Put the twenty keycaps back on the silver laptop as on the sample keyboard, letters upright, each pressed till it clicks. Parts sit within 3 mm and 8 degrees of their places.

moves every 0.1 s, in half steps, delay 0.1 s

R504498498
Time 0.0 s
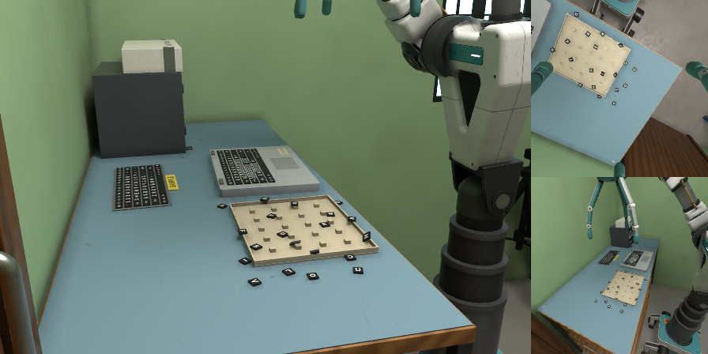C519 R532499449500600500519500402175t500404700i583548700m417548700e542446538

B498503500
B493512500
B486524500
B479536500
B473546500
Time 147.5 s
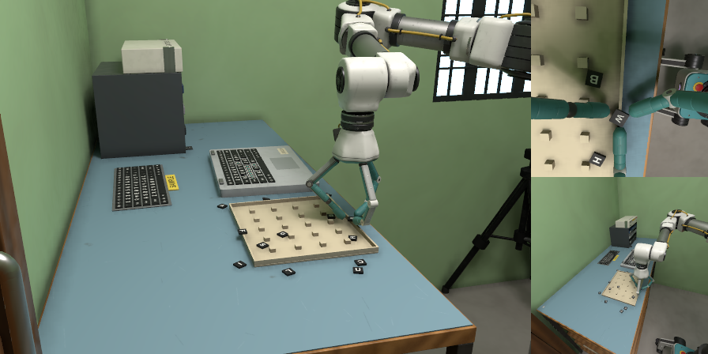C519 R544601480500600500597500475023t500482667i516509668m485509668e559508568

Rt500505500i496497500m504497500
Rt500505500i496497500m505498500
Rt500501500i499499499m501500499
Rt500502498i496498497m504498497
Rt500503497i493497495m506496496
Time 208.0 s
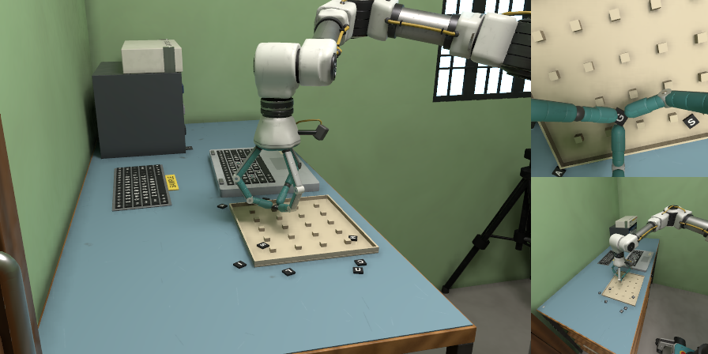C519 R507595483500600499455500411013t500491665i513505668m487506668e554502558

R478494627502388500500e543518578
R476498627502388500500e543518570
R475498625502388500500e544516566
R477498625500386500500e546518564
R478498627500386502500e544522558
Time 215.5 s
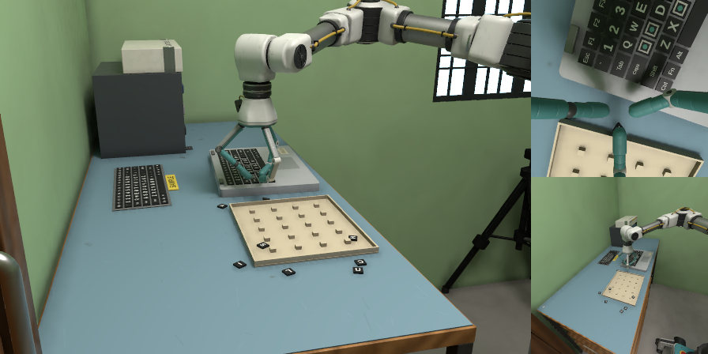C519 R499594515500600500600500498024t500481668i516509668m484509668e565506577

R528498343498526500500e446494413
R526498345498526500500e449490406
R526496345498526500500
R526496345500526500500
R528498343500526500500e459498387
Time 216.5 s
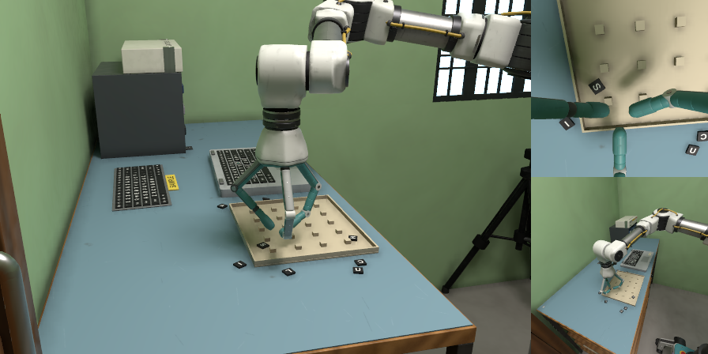C519 R510594448500600500592500460024t500481668i516509668m484509668e546502530

R511532447500508502500
hold
R502504496498502502500
hold
hold
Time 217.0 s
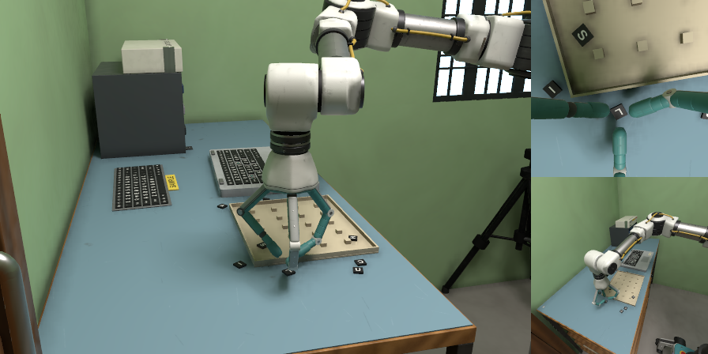C519 R511599436500600501589500454024t500481668i516509668m484509668e544505519

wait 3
R502498500
hold
hold
R504512496
R503526492
R503532492
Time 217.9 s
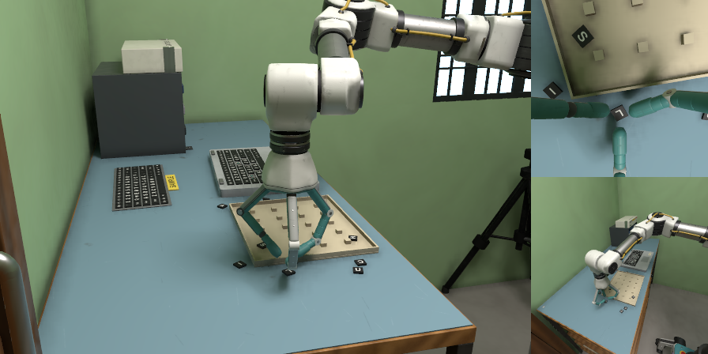C519 R511599436500600500589500454024t500481668i516509668m484509668e544506520

R501526494
R502512496500500500500
hold
hold
Rt500503500i497499500m502498500
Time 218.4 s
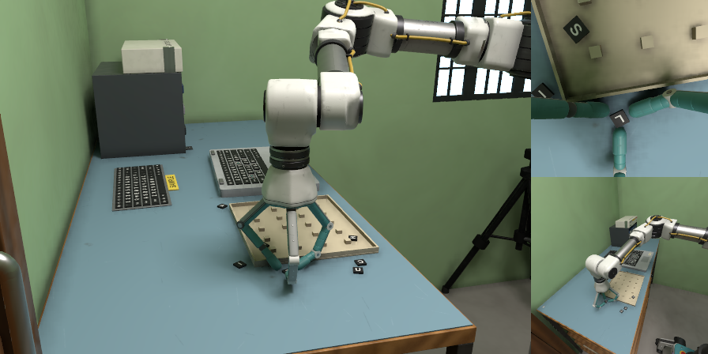C519 R511604435500600500589500454024t500481668i516509668m484509668e544509518

Rt500505500i496497500m504497500
Rt500505500i496497500m504497500
R502498500t500505500i496497500m505498500
Rt500500499i495498500m500500499
Rt500501499i498500499m502499499
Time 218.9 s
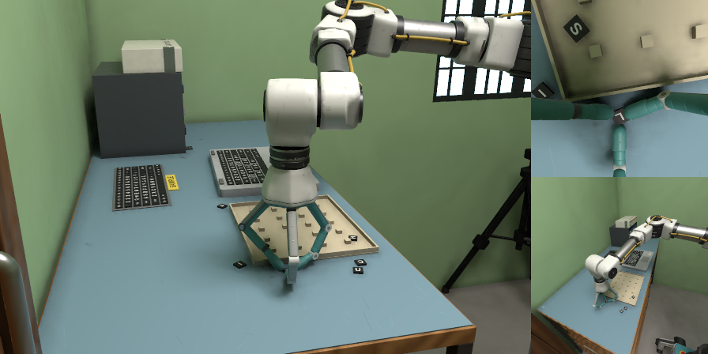C519 R511604435500600500589500454014t500487668i511506668m487507668e544509518

Rt500504498i496498497m505497497
Rt500503499
Ri498498498
hold
hold
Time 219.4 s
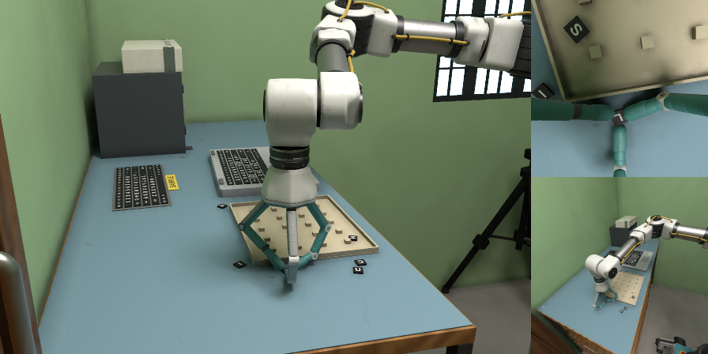C519 R511604435500600500589500454013t500487667i510506667m488508668e544509518

R504488500m504497498
R502476504500502500500
R497460528500510500500
R491452559500522500500e507468556
R485452600500538500500e512466589
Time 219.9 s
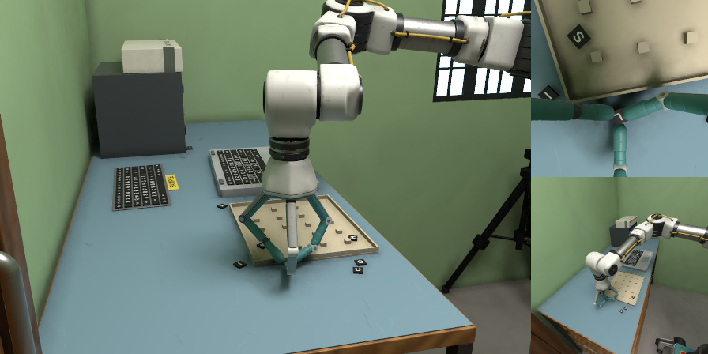C519 R511600437500600500587500451013t500487667i510505667m488508668e544507520

R482458626500548500500e518470607
R481472640500554500500t500503498i497500499m503497498e525482620
R479484645500556500500e529492616
R479496645502556498500e532498607
R479498645502556498500e538502607
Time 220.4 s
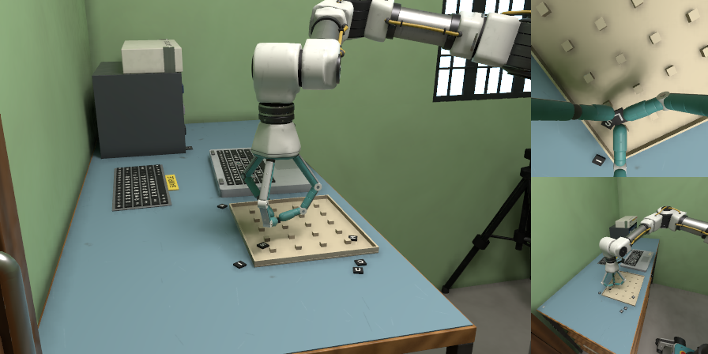C519 R506594465500600499564500423013t500487667i510506667m488508668e548501543

R479498645502554500500e542502601
R480498647502554500500e545506598
R479498645502554500500e547508590
R479498645502556500500e548510584
R479496645502556500500e549510578
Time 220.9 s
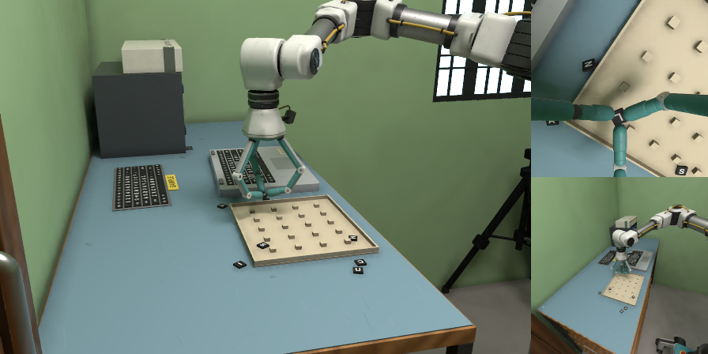C519 R501594497500600499528499404013t500487667i510506667m488508668e558502565

R479496645502556500500e551512574
R479496645502556500500e550514568
R477498645502556500500e548516560
R477498645502556500500e545512552
R479498645502554500500
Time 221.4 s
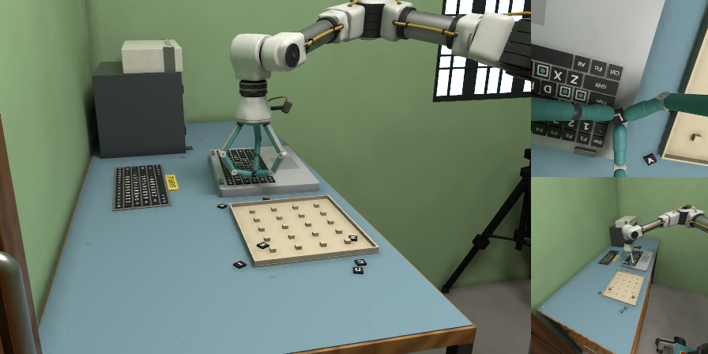C519 R497594525500600500490500401013t500487667i510506667m488508668e569504581

R479498645502554500500
R479498645502556502500
R479498645502556502500e527514528
R481498640500554502500e520512520
R485504618500544500500e509508509
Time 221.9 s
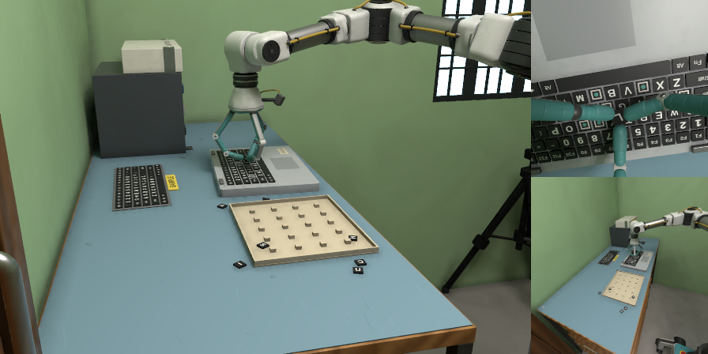C519 R491594560500600500447500415013t500487667i510506667m488508668e577507590

R488512587502534500500
R494512549
R500508518502508502500
R502500502
hold
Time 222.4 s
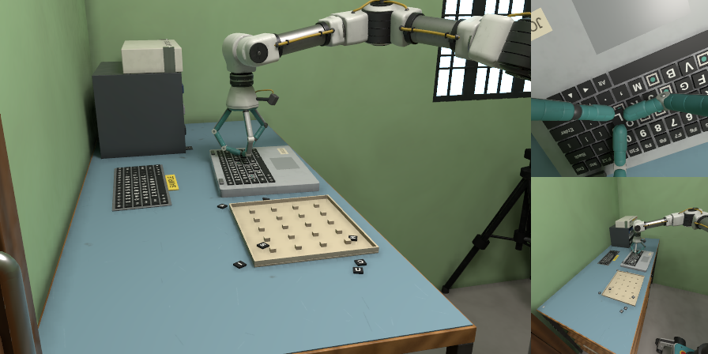C519 R489597575500600500432500427013t500487667i510506667m488508668e579508591

hold
R502496498500500500500
hold
R504500498
R504506496500502500500
R504510496i498499500m504496498
R504510496
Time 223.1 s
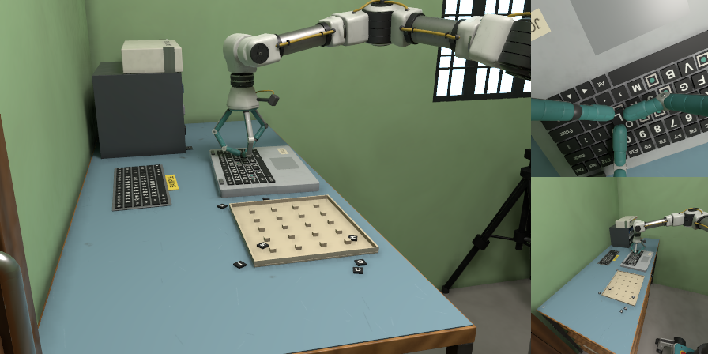C519 R489597575500600500431500427013t500487667i510506667m488508668e579509592

R504506498t500501500i499500500m502498499
Rt500501500i500500499m500500499
Rt500499500i501501499m499501500
Rt500498500i502501500m498501500
Rt500497500i503501500m497502500
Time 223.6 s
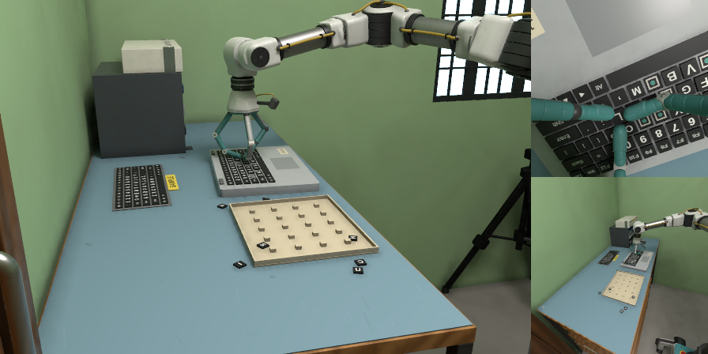C519 R489599575500600500431500428013t500487667i510506667m488508668e579509592

Ri502501500m498501500
Rt500498500
hold
R502494500
R502486502
R502484502i501501500
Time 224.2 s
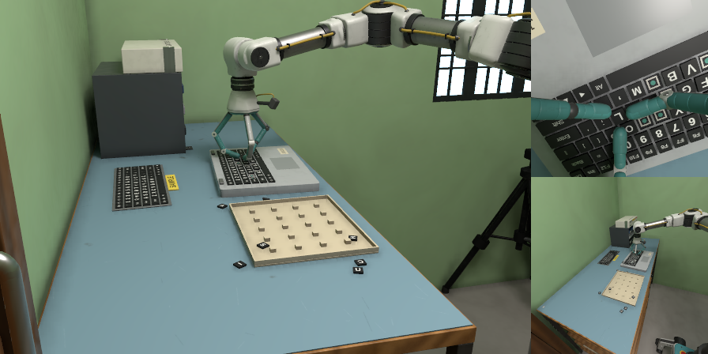C519 R489599575500600500431500428020t500483667i513508667m485509668e579509592

Ri502501500
hold
hold
Rt500502501i498499501m502498500
Rt500504501i496498501m504497500
Rt500505500i496497500m504497500
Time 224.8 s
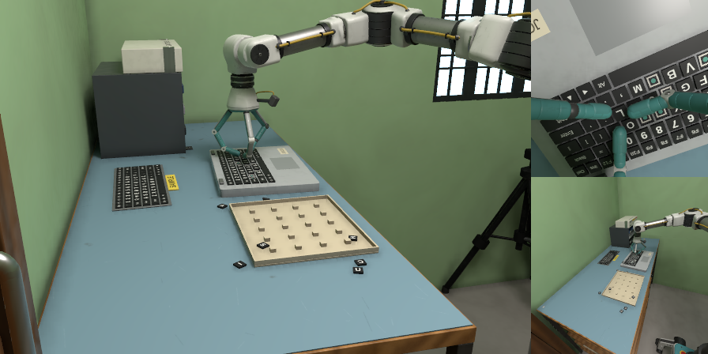C519 R489597575500600500431500428018t500485668i513508668m486508668e579509592

R504498498t500505500i495497500m504497500
R504504498t500505500i495497500m505498500
R504508500t500505500i496497500m505498500
R504514502t500505500i495497500m505498500
R504514502t500505500i496498500m504497500
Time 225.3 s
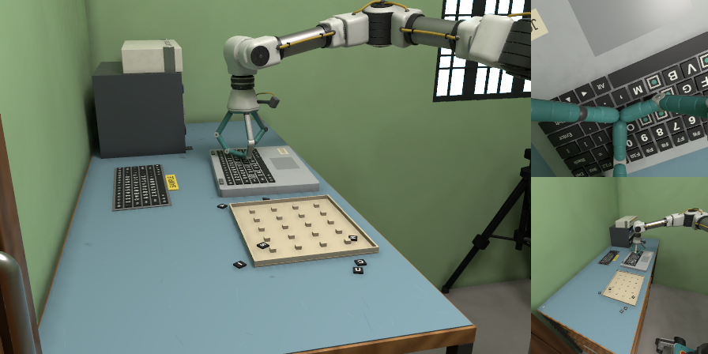C519 R489598575500600500431500428002t500493668i506504668m493504668e579509592

R506518501t500502499i498499498m502498498
R506522501t500504497i494497496m505496496
R506522501
hold
hold
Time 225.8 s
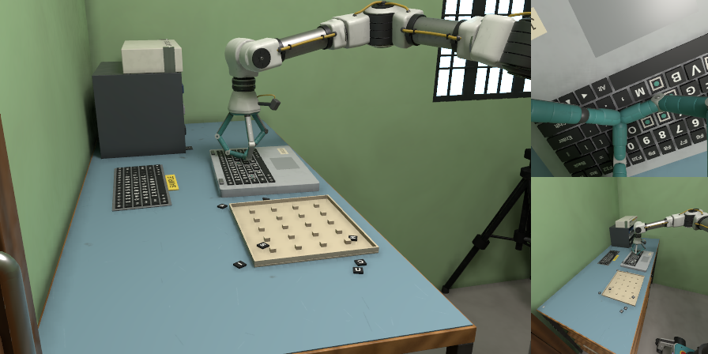C519 R489600576499600500431499428000t500495665i505503666m494504666e579510592

R506496501
R508478497t500503500
R515464470500502498500t500499500i498499499m502499499e506486503
R526456437500504500500t500492501i505503500m495503500e504482502
R541466396500506500500t500488501i510506500m490505500e504482502
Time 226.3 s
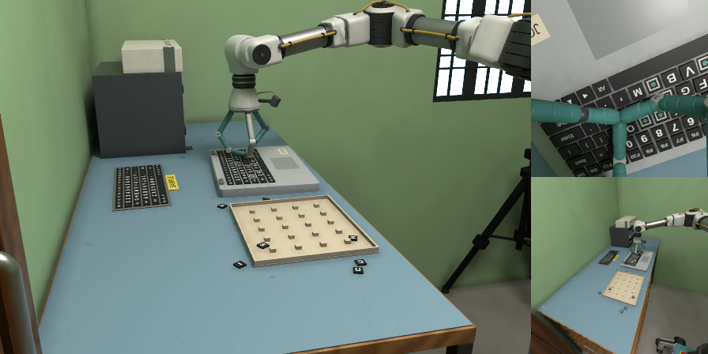C519 R490597574500600499431500428000t500494666i505503667m494504667e580509593

R550482369500508500500t500490501i510506501m491505501e500488498
R555494352500510500500e489492491
R556496348500512500500t500498500e480490482
R556496348500512500500e474488476
R556496350498510500500e467488471
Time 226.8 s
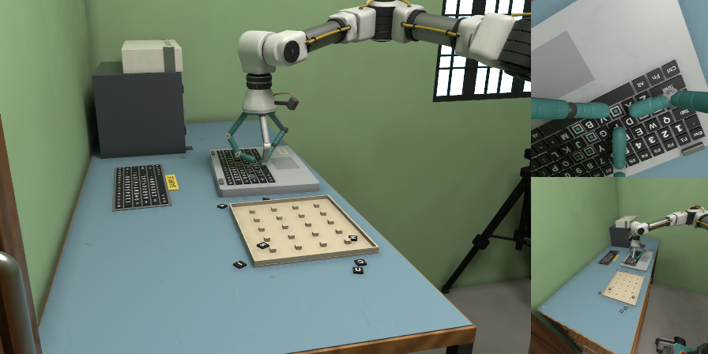C519 R500594545500600500426500433023t500482667i516509667m485509667e580506592

R556496350498510498500e462486463
R556498350498510498500e456488456
R556498350500510498500e451484446
R557498352500510500500e448484441
R555498352498510500500e445482431
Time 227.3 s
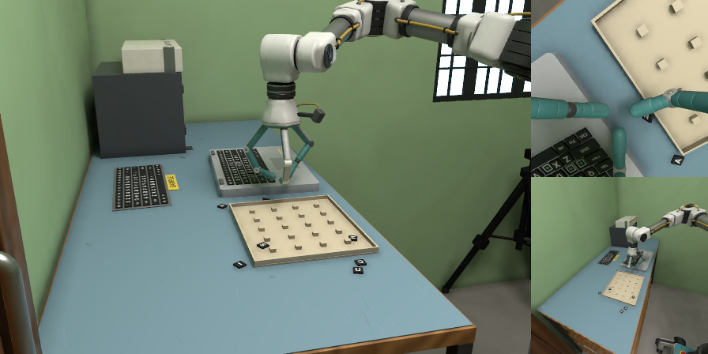C519 R512594513500600501421500439024t500481667i516509667m485509667e571502583

R554498350498510500500e445482423
R556498350498512500500e444486417
R556498350498512500500e445484407
R556498350498510500500e446486399
R557498352498510500500e450486392
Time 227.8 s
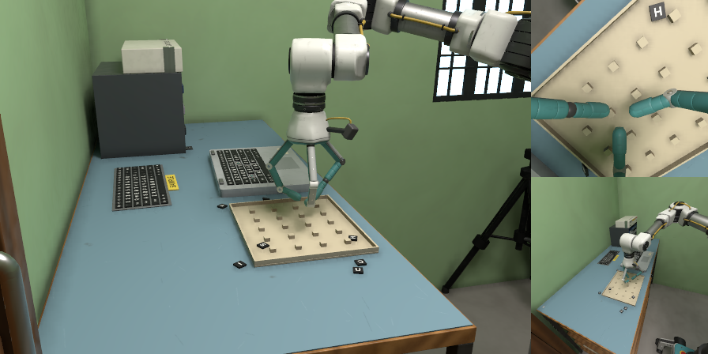C519 R524594481500600500416500446024t500481667i516509667m485509667e559498565

R556498350500510500500e453492388
R555496352500510500500e460492377
R556496350498510500500e466498377
R555502356498510500500e474500374
R547520379498508500500
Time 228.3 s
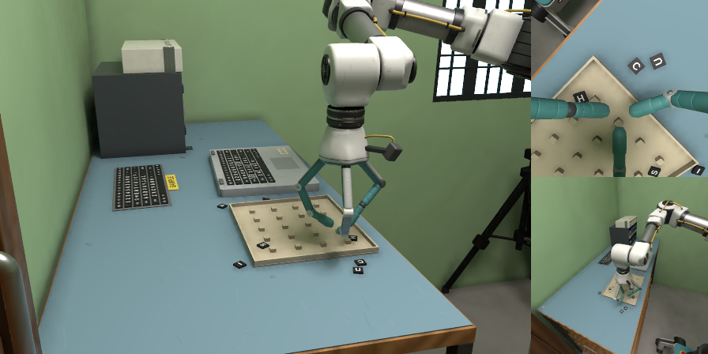C519 R535593449500600500412500452024t500481667i516509667m485509667e549494538

R534534410498506500500
R519532450
R510518479498502500500
hold
hold
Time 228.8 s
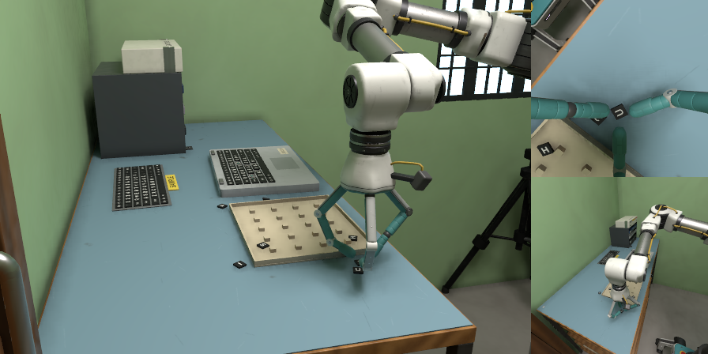C519 R541599434500600500410500456024t500481667i516509667m485509667e546497522

hold
R496514502
R494528505
R495534507
R498526502
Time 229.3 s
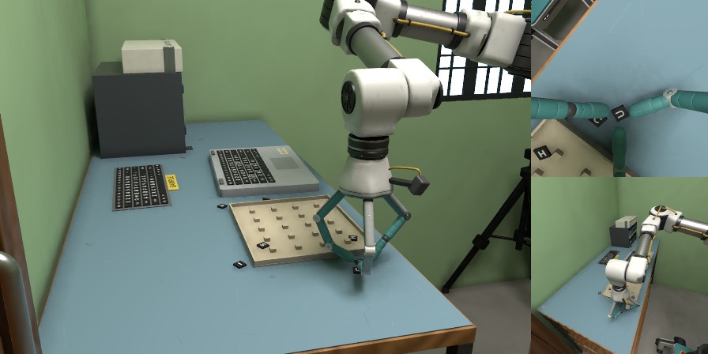C519 R540602435500600500410500455024t500481667i516509667m485509667e546499522

R502512500500500500500
hold
R502500498
Rt500503500i498499500m502499500
Rt500505500i496498500m504498500
Rt500505500i496498500m504498500
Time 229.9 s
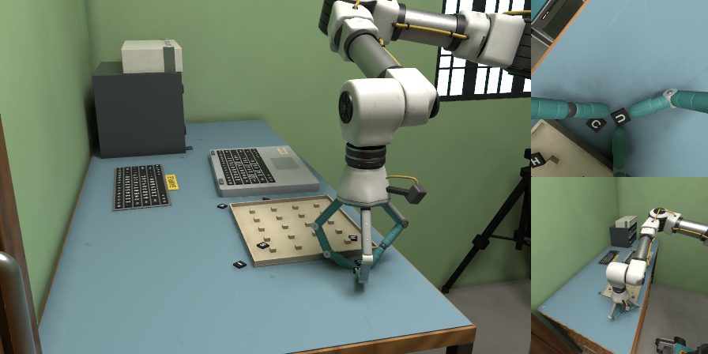C519 R540605435500600500410500455022t500482667i516509667m485509667e545501522

Rt500505500i496497500m504498500
Rt500499500i496497500m499500500
Rt500501499i498499499m502498499
Rt500504498i496498497m505497497
Rt500504498i498499498
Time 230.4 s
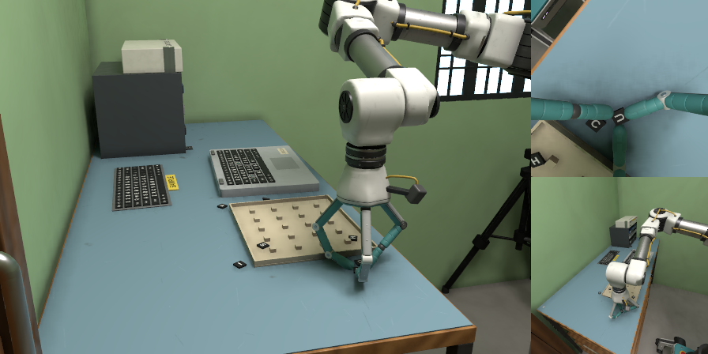C519 R540604435500600500410500455015t500486667i511506668m487507668e545501522

Rm504498498
Ri497498499
Ri496498498m505497497
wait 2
R502488500
R500476504500498500500
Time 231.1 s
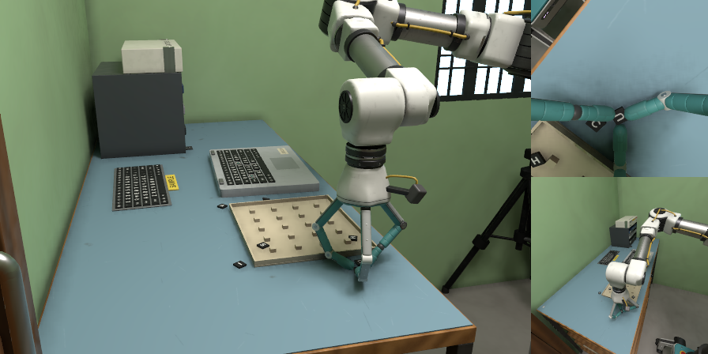C519 R540604435500600500410500455013t500488666i511506667m488508668e545501522

R490460525500490500500i497498498m504497498e507476533
R479452554500478500500e512472561
R464450590500464500500e517478593
R455458617502452500500e523488612
R448472629502446500500e527500622
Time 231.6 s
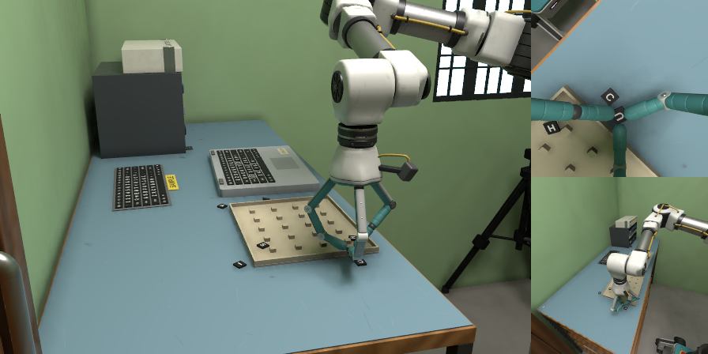C519 R536597443500600499416500446013t500487667i511506667m488507667e547497531

R446484634502444500500i496498498e533504619
R448496633502446500500e534516611
R446498634502446500500e540514609
R446500632502446500500e541520599
R446496632500444500500e547516596
